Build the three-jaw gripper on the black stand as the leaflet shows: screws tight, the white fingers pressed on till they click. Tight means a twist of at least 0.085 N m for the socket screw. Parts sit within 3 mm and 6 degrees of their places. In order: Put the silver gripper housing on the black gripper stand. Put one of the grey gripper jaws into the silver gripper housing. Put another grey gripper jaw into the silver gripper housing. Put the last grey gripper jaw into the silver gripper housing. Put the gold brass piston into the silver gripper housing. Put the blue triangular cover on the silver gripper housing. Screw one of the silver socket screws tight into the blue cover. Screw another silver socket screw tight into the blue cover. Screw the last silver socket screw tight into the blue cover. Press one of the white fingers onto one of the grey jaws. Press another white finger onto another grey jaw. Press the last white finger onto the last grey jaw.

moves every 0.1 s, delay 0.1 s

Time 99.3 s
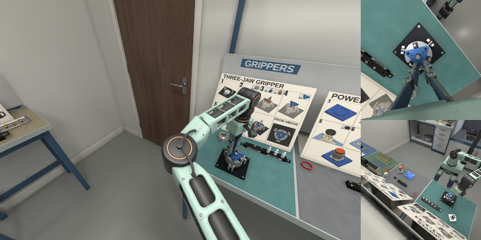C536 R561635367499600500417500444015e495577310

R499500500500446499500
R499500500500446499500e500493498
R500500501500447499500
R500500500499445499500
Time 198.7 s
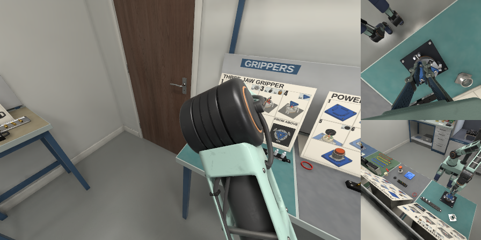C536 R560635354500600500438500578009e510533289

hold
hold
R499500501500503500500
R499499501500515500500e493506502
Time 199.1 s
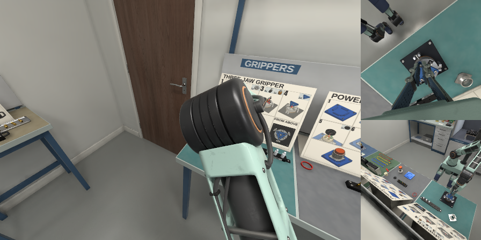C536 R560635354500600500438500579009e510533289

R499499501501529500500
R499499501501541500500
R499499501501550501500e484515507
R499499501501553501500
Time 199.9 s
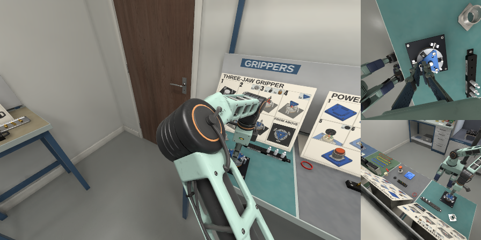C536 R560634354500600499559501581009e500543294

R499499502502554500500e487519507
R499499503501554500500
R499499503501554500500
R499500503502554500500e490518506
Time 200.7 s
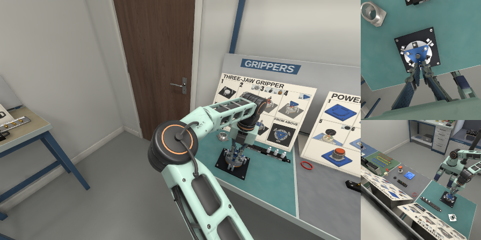C536 R560635354500600500578500437009e491559299

R501500502501554500500e496517506
R501500502501555500500
R501500501501555500500
R501500501501554500500e497516505
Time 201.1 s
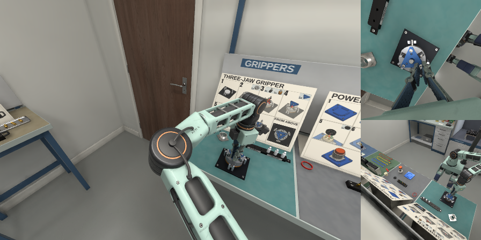C536 R560635354500600500508500400009e489565302

R501500501501554500500
R501500500501554500500
R501500500501554500500e498515504
R501500500501553500500
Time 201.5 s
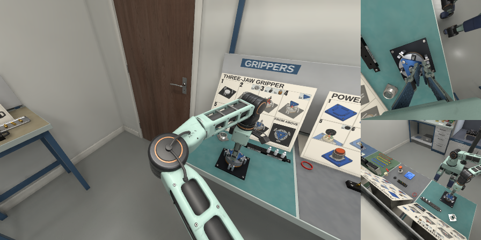C536 R560635354500600500433500425009e488571303

R501500499500554500500
R501500499500553500500e499512503
R500500499501554500500
R500500499501553500500e499513503
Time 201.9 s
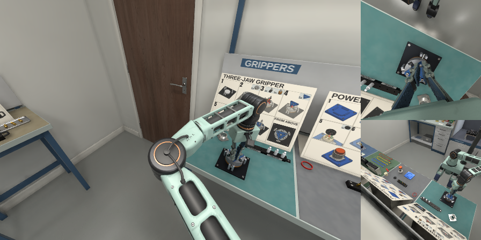C536 R561635354500600500400500496009e488577305

R500500499500553500500
R500500499500546501500
R500500499501537501500
R499500500500521500500e500505501
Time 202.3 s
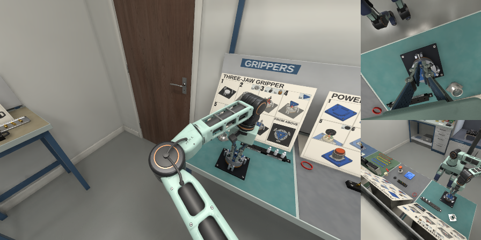C536 R561635354500600500423500564009e488581306

R499500500
hold
hold
R499500500500500500514
R499500500500500500506
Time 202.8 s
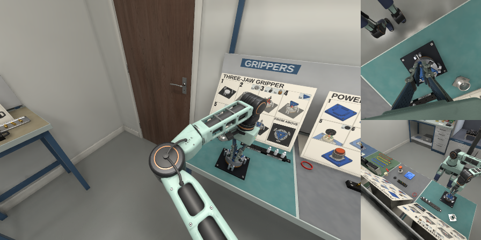C536 R561635354500600500432500573008e488582307

hold
hold
R501500500500492500500
R500500500500478500500
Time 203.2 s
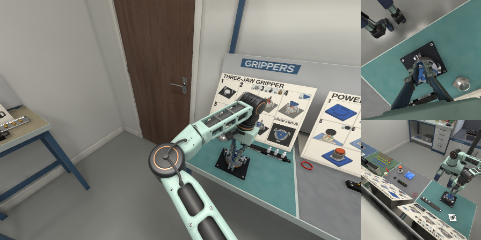C536 R560635354500600500432500573015e488582306

R500500500500464500500e500495499
R500500500499453500500
R500500500499448500500
R500499500499447500500e499492497
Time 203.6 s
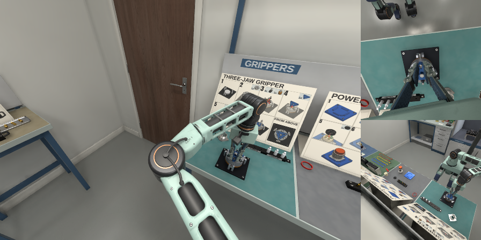C536 R561635354500600500405500532015e488580306

R500500500500446499500
R500500501500446499500
R499499500499446500500e500488496
R499500501499445499500
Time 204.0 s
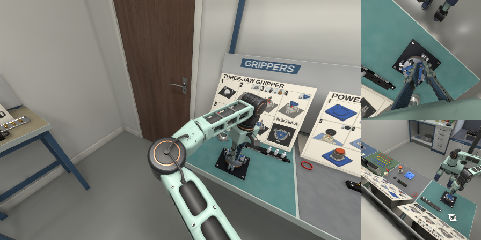C536 R561635354500600501411500454015e488575304

R500500501499446499500
R500499500499447500500e502488497
R501499500500446500500
R500500500500447499500
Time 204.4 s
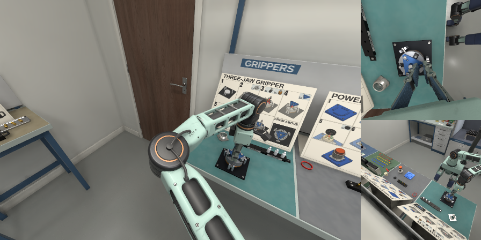C536 R560635354500600500473500404015e489569303

R499500500500446499500e502487495
R500500500499447499500
R501500501499447499500
R500499500499446499500e505484495
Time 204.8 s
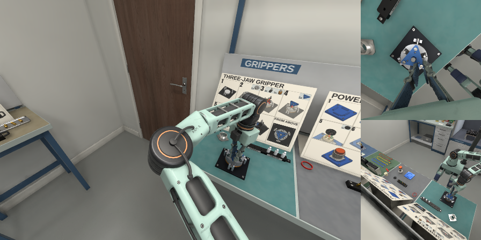C536 R560635354500600500551500414015e490563301

R500499500500447500500
R500500500500447500500e506484494
R501500500499447499500
R500500500499447499500
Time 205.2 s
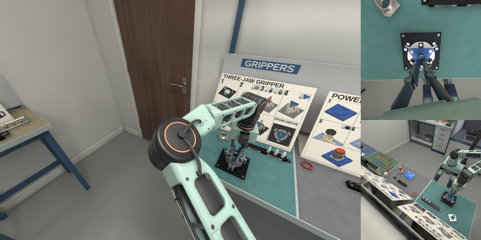C536 R560634354500600500598500478015e492555298

R499499500500446500500e508483494
R500499500500446500500
R500500501499447499500
R500500501499446499500
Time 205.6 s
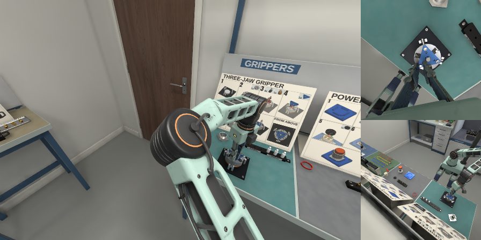C536 R560634354500600500584500554015e496548296

R500500500500446500500e513483493
R500499500500447500500
R500500500499448499500
R500500500499447499500
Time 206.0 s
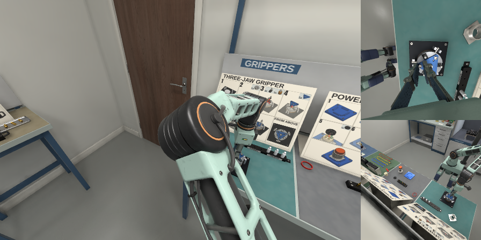C536 R560634354500600500518500598014e502540292

R500500500499450500500e514486494
R500500500500458500500
R500500500500472500500
R500500500500488500500
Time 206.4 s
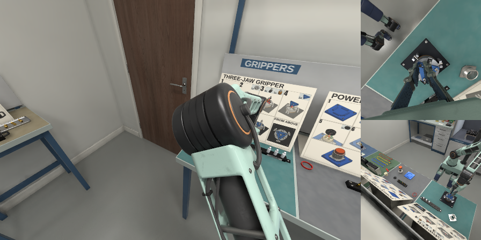C536 R560635354500600500447500585015e508534290

R500500501500497500500
R500500500
R500500499500500500485
hold
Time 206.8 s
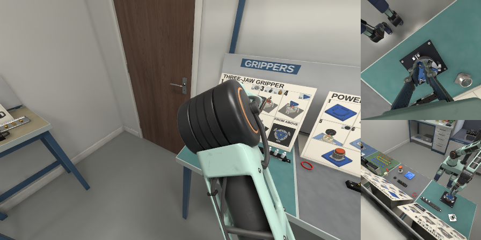C536 R560635354500600500438500578015e509533289

hold
hold
hold
hold
hold
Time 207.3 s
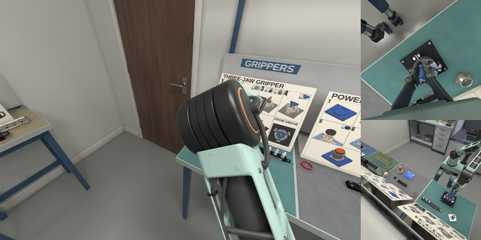C536 R560635354500600500438500578010e509533289

hold
R499499501500508500500
R499499501500522500500
R499499501501536500500e487512505
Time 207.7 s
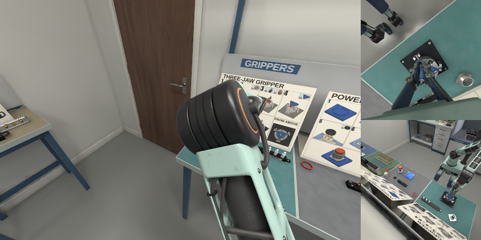C536 R560635354500600500442500581009e509534289

R499499501501546500500
R499499502501551501500
R499499502501553501500e484516508
R499499502501554500500
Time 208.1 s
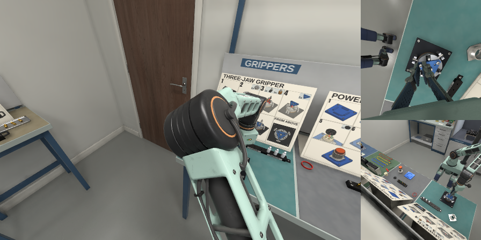C536 R560634354500600499502501600009e503539292

R499499502501555500500
R499499502502555500500e485519506
R499499502502554500500
R499499502501554500500
